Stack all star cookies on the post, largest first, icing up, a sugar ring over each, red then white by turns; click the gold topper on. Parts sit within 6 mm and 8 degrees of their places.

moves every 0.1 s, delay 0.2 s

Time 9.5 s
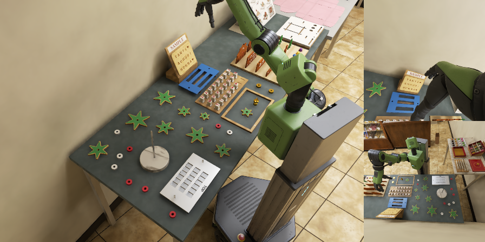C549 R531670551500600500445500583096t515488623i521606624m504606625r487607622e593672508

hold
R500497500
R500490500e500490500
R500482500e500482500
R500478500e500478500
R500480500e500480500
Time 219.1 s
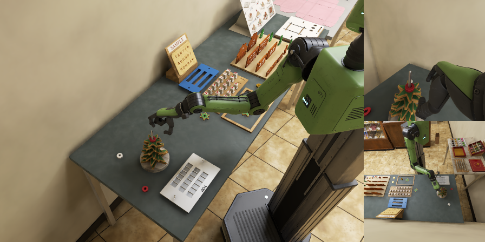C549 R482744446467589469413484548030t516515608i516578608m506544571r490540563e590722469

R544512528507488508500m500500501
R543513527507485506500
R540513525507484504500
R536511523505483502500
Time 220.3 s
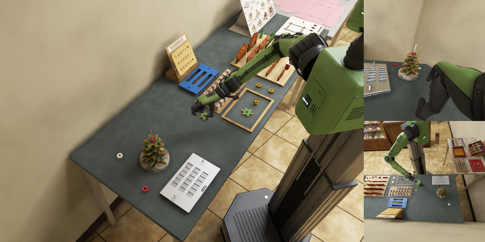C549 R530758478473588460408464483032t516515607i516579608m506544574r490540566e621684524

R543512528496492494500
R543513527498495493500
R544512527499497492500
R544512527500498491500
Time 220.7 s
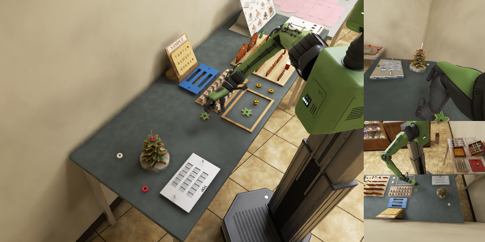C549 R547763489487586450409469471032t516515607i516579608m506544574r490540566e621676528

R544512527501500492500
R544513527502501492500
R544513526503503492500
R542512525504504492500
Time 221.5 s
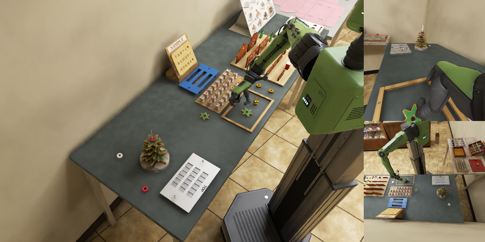C549 R585774512506589454404492473032t516515607i516579608m506544574r490540566e631670528

R514504507502502497500
R506502503
hold
hold
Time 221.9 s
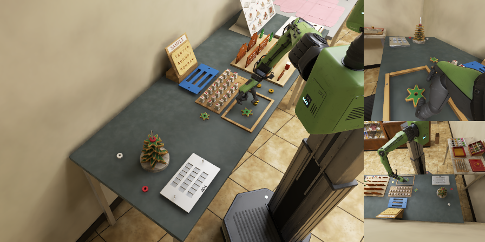C549 R595777518509590457403498477032t516515607i516579608m506544574r490540566e634670527

R500500500
hold
R500501497500501500500
R499504491
R499507487500503500500
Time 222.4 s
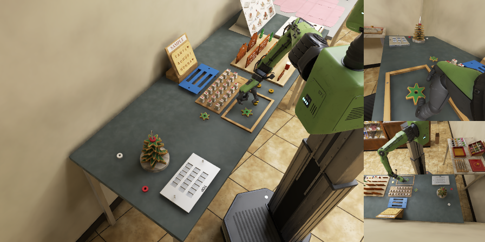C549 R595777519509590457403499477032t516515607i516579608m506544574r490540566e634670527

R500510485500506499500
R500513488500509499500
R500515493500510500500
R501515498501510500500
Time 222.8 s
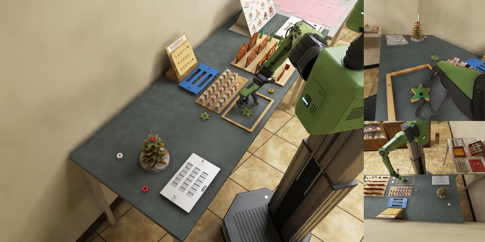C549 R595780513506590457401500484032t516515607i516579608m506544574r490540566e637672526

R501512500501508499500
R500509500500506499500
R500506500500504500500
hold
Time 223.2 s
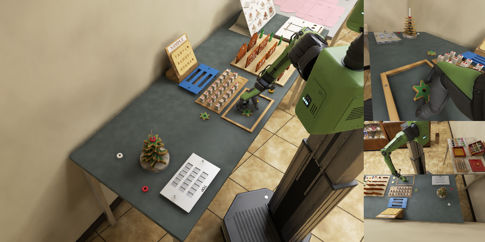C549 R595786512501590457400500498032t516515607i516579608m506544574r490540566e642677521

R500501500
hold
hold
R500504499500503500500t500504499i501496500
R500508498500505500500t501512499i501488500
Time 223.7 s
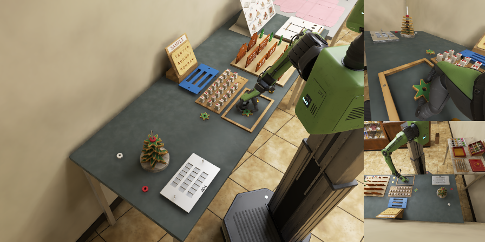C549 R595787512500590457400500500032t516515607i516579608m506544574r490540566e643679520

hold
Rt500507500i500496500
Rt499501499i500499499m500500499
Rt499504498i500496498m500500497r500500497
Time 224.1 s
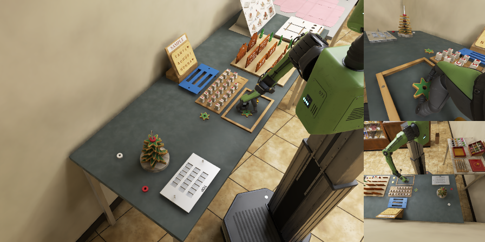C549 R595789512498590457400500504024t517519607i516573608m506544574r490540566e644681519

Rt499505498i501495498m500500497
R502498500500498499500t499506499m500500497r500500497
R501493500500496499500m500500497r500500497
R498486498499492500500m500500497
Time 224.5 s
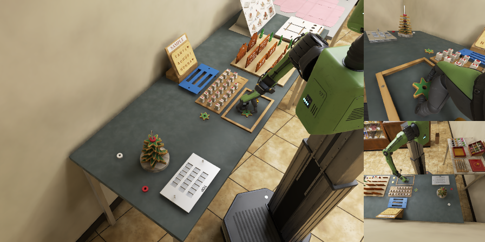C549 R594789512498591458400499504025t518519606i517573607m506545572r490540563e644681518

R493479494498488500500t500504499i500496499m500500497r500500497
R485474484498485501500t500503499i500497499m500500497r500501497
R476472475497483502500m500500497
R470474469497484502500m500500497r500501498
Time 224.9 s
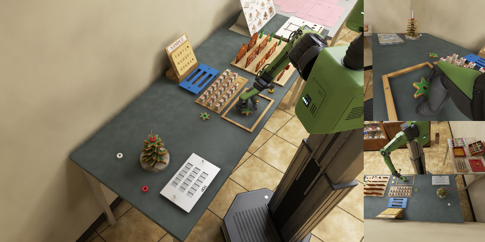C549 R593783510504590457401500490024t517520606i517573607m506545568r490540560e641676523

R467476466497486502500m500500497r500501498
R465477464497488502500
R465477463498490502500
R466478463499494502500
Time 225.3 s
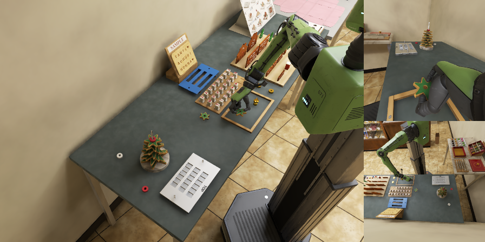C549 R580772496511589455405496468024t517520606i517574607m506545564r490542557e629667529

R465479463499497503500
R466480463500501503500
R466480464501505503500
R469482467502510502500
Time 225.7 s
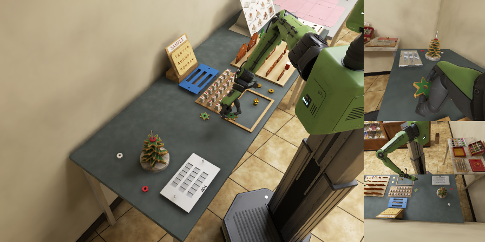C549 R565762480512588455409492460024t517520606i517574607m506545564r490542557e617663532

R473484472502515502500
R480488479503518501500r500501499
R486491486503518500500i500496499m500500499
R489493489503518500500
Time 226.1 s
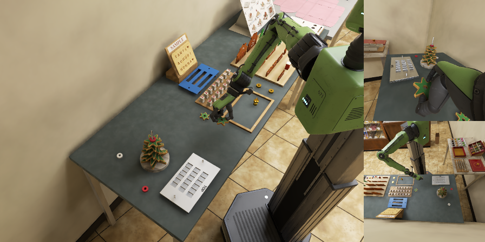C549 R552755467502590456403491476024t517520606i517574607m506545564r490542557e615666531

R490494491502519500500t500503500
R490493490501519501500
R488492489500518501500
R485490487499518502500t501506499i501494499
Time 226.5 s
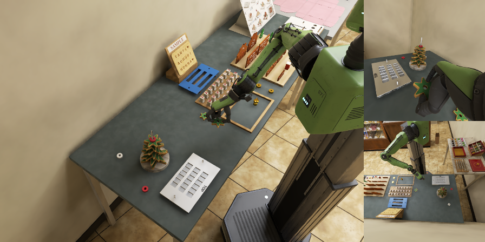C549 R547752463491591460400492503024t517520606i516573607m506545563r490543556e623676527

R480488484498519502500
R472485480498519502500
R465483477498517501500t500504499i500495499
R459481476498514500500t500503499i500497499m500500501r500500501
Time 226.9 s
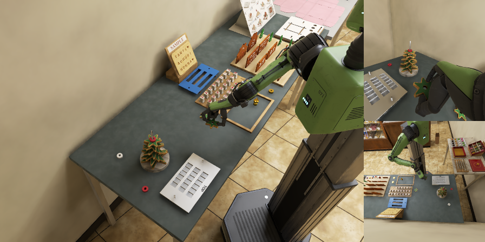C549 R539747457478590463405490531024t518520607i517573608m506545563r490543556e632695514

R455479478498511498500m500500503r500499502
R452479482499508497500r500499503
R450480487500506497500m500500503
R449480492500505498500
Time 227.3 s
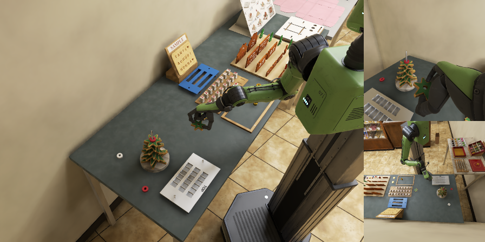C549 R521738447472589465413492549024t518520606i516573608m506544564r490542557e623718487

R449481496500505498500i500496499
R448483496500504498500t500504499
R448485494499502498500m500500499
R452490491499500499500i500495499r500500499
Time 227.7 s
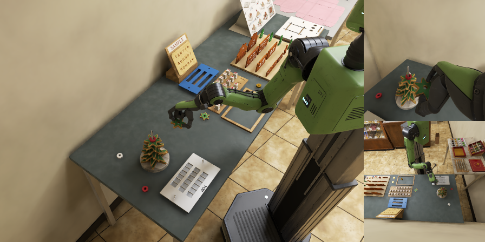C549 R499731443474590466416496555024t518520606i516573608m506545567r490542559e597723471

R458496489499499499500t501505499i501494498m500500498
R468501488499498499500m500500498r500501498
R477503489499498500500t501506499i501493498m500500498
R485503492500498501500t500507499
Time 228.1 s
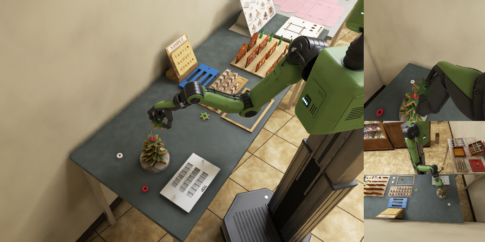C549 R479727438477591465416499555024t518520606i516573608m506545565r490542558e577719461

R491502496500499500500t500505499i501495499r500500499
R496502498t499503499i500497499r500499500
Rm500500502r500499501
Rr500499502
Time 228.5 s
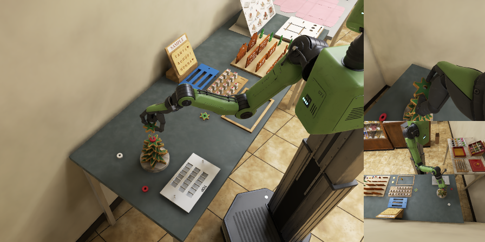C549 R474729435478591464415500552023t518520607i517573608m506545564r490543556e571717457

Rm500500502
Rt500503499
R500501500r500500501
R500502500
R501502500i500496499e500503500
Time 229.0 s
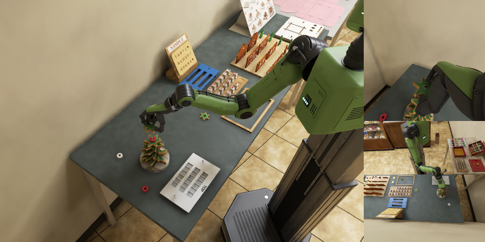C549 R473729435478590464415500552024t518520606i516573608m506545566r490542558e571716457

Rr500500499
R500500500t500504500m500500499
Ri500495499
Rt500504499
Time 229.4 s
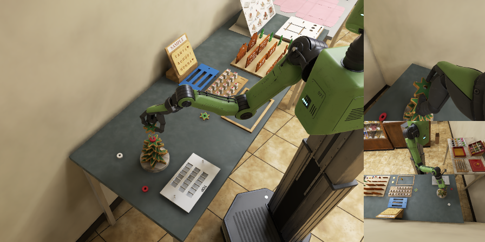C549 R474730435478590464415500552024t518520606i516573608m506545566r490542558e571717457

Rr500501499
R501501499501498502500m500500499
R501503499503496503500t501505499
R501505499503496503500
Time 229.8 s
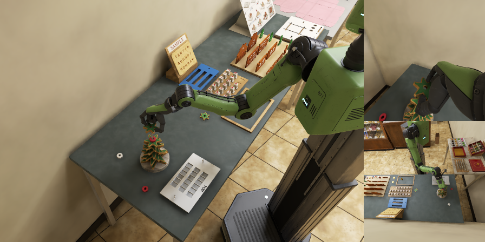C549 R473730435478590464415500552024t518520607i516573608m506545565r490542557e571717457

R501506500
R500508500
R500509500500500500500
R500511499500499500500
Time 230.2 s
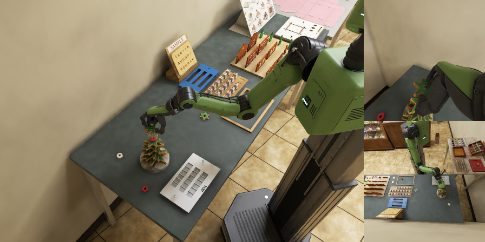C549 R474732435476591465413495548024t518520607i516573608m506544564r490543557e573718457

R500513499
R501510500
Rt500504499m500500499r500500499
Ri501496498m501500500r499500500
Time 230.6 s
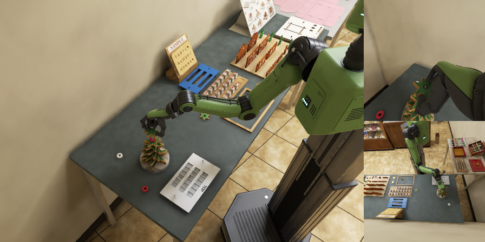C549 R474737435477591465412495547024t518520607i516573608m506544564r490543557e575719457

Rm500500501r500500501
hold
Rt500503499i500497499
R500501500m500500501r500499501
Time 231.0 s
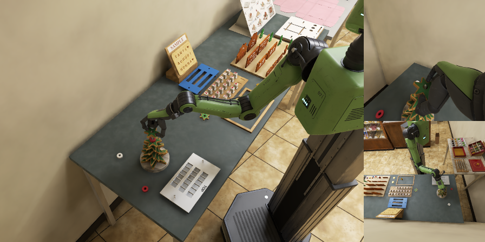C549 R474737435477591465412495548024t518520607i517573607m506544565r490543558e575719457

R500506500m500500502e499506500
R500514500r500499501e499515500
R500520500e499521500
R499519500e499520500
R500514500i500496499e499515500
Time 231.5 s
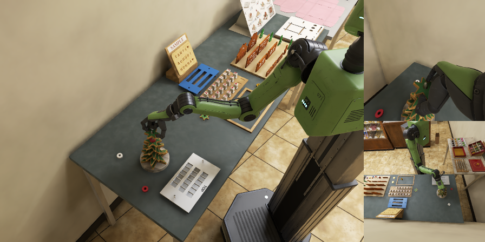C549 R474741435477591465412495548024t518520606i517573607m506544566r490542558e575722457

hold
hold
Rm500500499
hold
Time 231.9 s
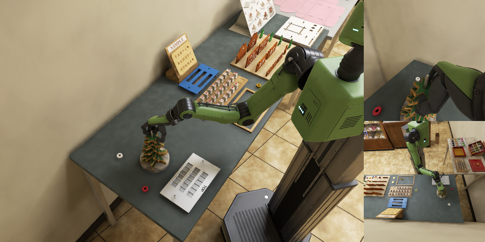C549 R474747435476591465412495548024t518520606i517573607m506545567r490542559e575729457

R500501500
Ri500497500
R500499499t500501500i500499500
R500496499t500499500i500501500
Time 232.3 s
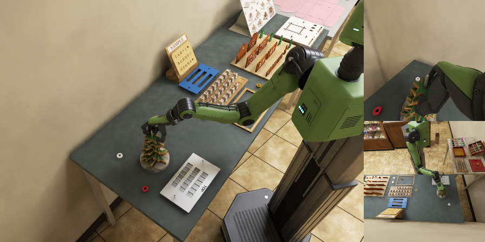C549 R474747435476591465412495548024t518520606i517573607m506545566r490542559e575729457

R500492500t499497500i500502499
R502490504500501500500t499496500i500503499
R507489514500505500500t498495501i499504501m500500501
R512490525500508499500t499496502i499504502m500499504r500499503
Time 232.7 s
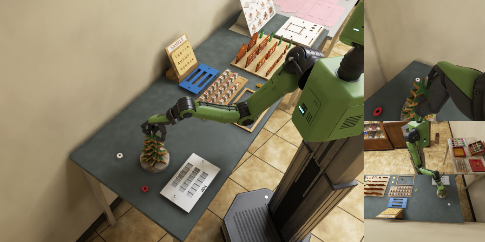C549 R474744435476591465412495548026t518518606i516575607m506545566r490542559e575728457

R516494535500511498500t499498501m500500506r500499505
R517499540499514498500m500500506r500499505
R512506539498516496500t499500500m500500504r500500504
R505512536497517494500m500499503
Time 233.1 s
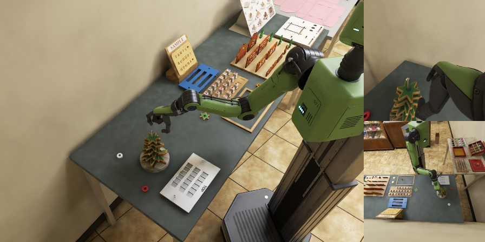C549 R479741447473591469419497559032t516514608i516579609m506544570r490541562e577728465

R501515534496518494500r500500502
R499515533496518494500m500500501
R499515532497518494500
R500514532497518495500
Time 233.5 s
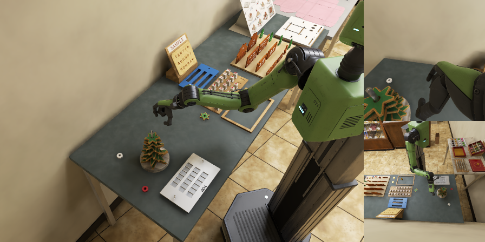C549 R481746462472592471438506578032t516514608i516579609m506543574r490540566e579726475

R501513532497518496500
R501512532498519496500
R502512532498519496500
R502511532498519496500
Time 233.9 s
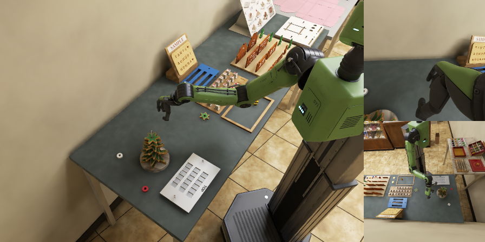C549 R481752476472592474462514591032t516514608i516579609m506544574r490540566e576723479

R504511532499519496500
R505510532499519496500
R506509531499519497500
R507508531500519498500
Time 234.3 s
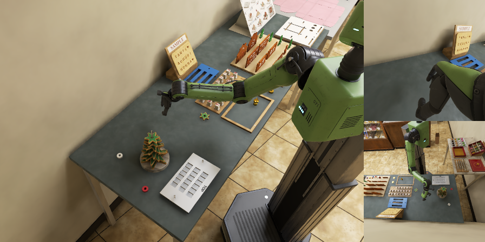C549 R482758491471594480494518598032t516514608i516579609m506544574r490540566e572719483

R509507531500518498500
R510507530500518497500
R511506530501519497500
R512505529501519498500
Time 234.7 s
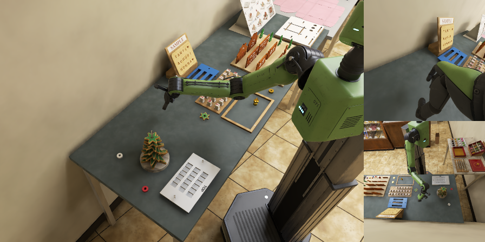C549 R485761503469594487518519597032t516514608i516579609m506544574r490540566e570717485

R513504528501519498500
R515504528502519498500
R516503528502519498500
R516503526502519498500
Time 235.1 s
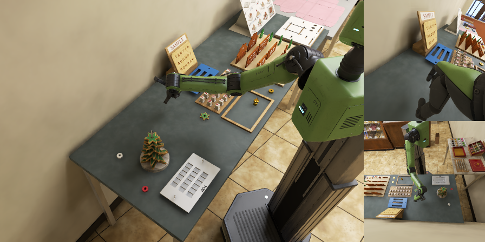C549 R490764516471596497545516588032t516514608i516579609m506544574r490540566e567713488

R518502525503519499500
R519501524503519499500
R520500524503519498500
R520499523504519498500
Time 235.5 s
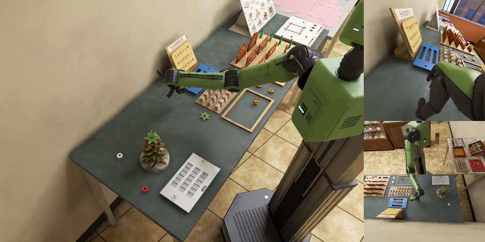C549 R497765528473596509569512572032t516514608i516579609m506544574r490540566e564710490

R521499522504518498500
R522499520504518498500
R523498519505518498500
R524497518505518498500
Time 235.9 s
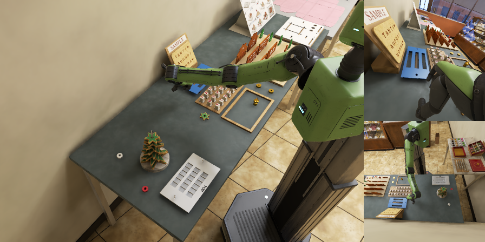C549 R505765538480596521586507550032t516514608i516579609m506544574r490540566e562706492

R525497517505519497500
R525496516505519497500
R525495515506518497500
R525495513506517497500
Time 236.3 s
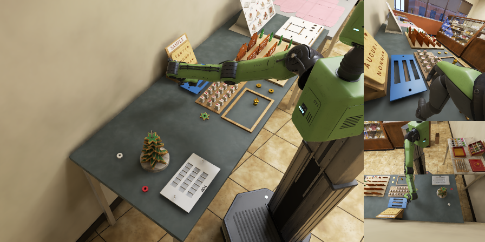C549 R516764546491594532597501525032t516514608i516579609m506544574r490540566e560703495

R525495511506517497500
R524495509505516497500
R521495507505514497500
R517495506504511498500
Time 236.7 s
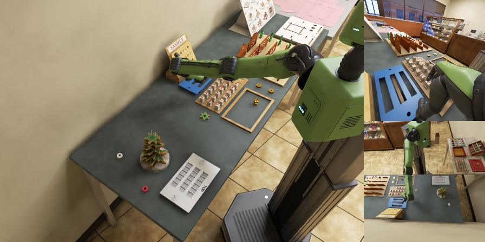C549 R527762552504591541600496499032t516514608i516579609m506544574r490540566e559699497

R512497504503508498500
R508498502502505499500
R504499500
hold
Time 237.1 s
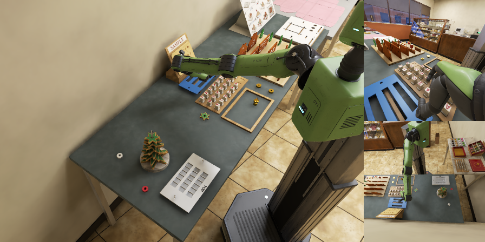C549 R534760555513589544598494484032t516514608i516579609m506544574r490540566e558696499

hold
hold
R500500499500500500500 B501500504
B505500513
B510500525
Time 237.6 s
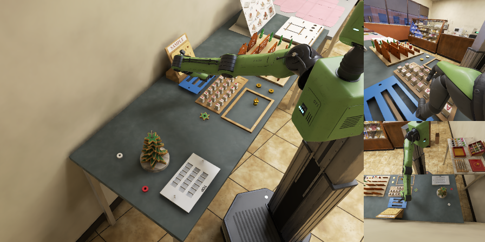C549 R534760555514588545598493483032t516514608i516579609m506544574r490540566e558696499

B515500534
R497500497 B518501542
B522501551
R500499499 B525501559
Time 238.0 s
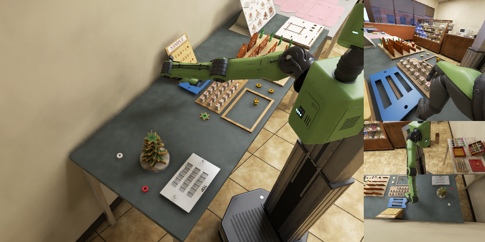C549 R516760543509588546599493492032t516514608i516579609m506544574r490540566e547696491

B527501563
B527501567
B528501569
R500499499 B528501569
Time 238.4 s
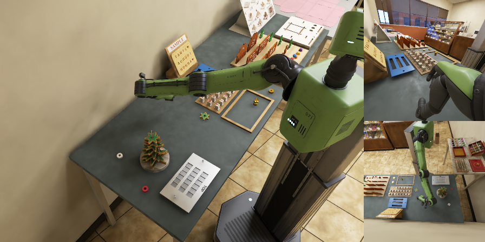C549 R481760511500588547599493513032t516514608i516579609m506544574r490540566e524696468

B527501568
B525501564
R501500500 B522501558
B519500549
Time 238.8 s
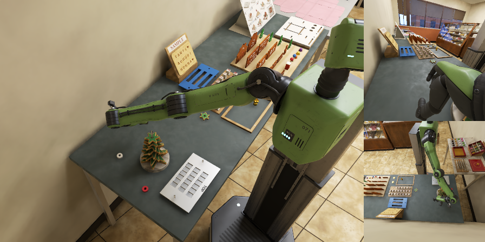C549 R452760470490588546594493534032t516514608i516579609m506544574r490540566e503696437

B515500540
R501499503 B511500530
B506500519
hold
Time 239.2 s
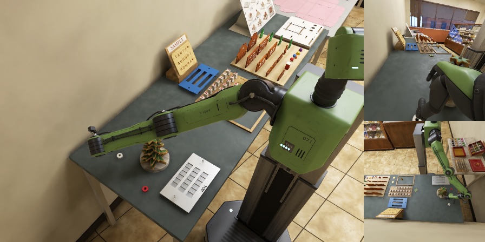C549 R438760441484588544588493547032t516514608i516579609m506544574r490540566e492696413

R501500502
R501500502
hold
hold
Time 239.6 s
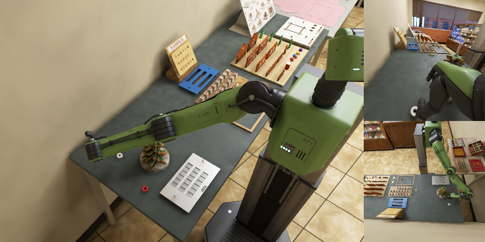C549 R437760438483588544587493548032t516514608i516579609m506544574r490540566e491696409

hold
hold
hold
R500504501500498500500t500502499i500498499
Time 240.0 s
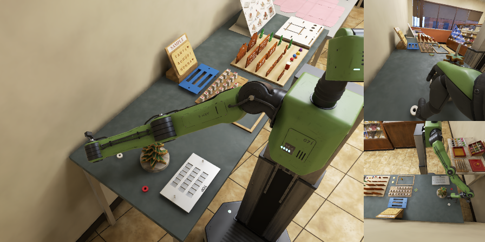C549 R437760437483588544587493548032t516514608i516579609m506544574r490540566e491696408

R498508501500495500500t500502500i500499500
R497512502499493500500t500504500i500497500m500500499r500500499
R496515503499491501500t500502499i500498499m499500500r500499500
R496519503499488501500t500499500i500500499m499500500r500499500
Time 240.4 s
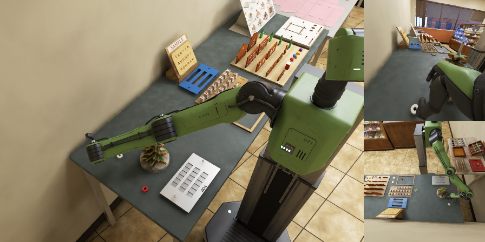C549 R436763437480589542585494553030t516516608i516578609m506544574r490540566e491697409

R495522504498485501500t500501500i500498500m500500499r500500499
R494524504498484500500t500501499i500498499m501500500r500501500
R494525504498483500500t501504499i501496499m501500499r500501499
R494526504498482500500t501507498i501494498m500500497r500500497
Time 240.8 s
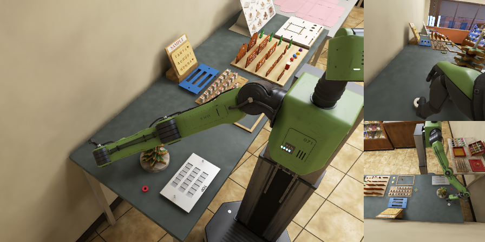C549 R434771439472589536573496568028t516517607i516576608m506544574r490540565e495702411

R495525503498482501500i501494498r500500497
R497522502498484501500t500499500i500502501m500500502r500500502
R498518501498487500500r500500503
R499513501499491500500
